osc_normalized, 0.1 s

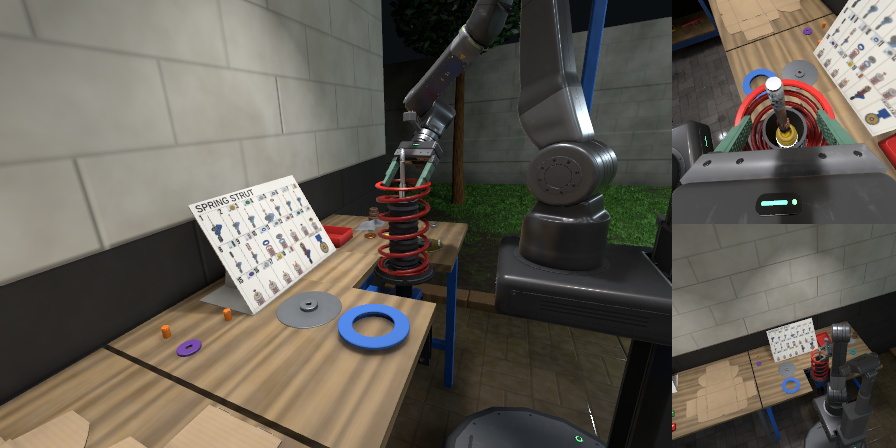R 404 -35 261, 24 66 -71, 94 -33 0, 93. Base. Camera 165 751 418, 47 -83 -30, -88 -47 -8

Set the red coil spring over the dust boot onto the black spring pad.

[-0.001, 0.004, -0.013, 0.000, 0.000, 0.000, -0.99, 0.000, 0.000, 0.000]
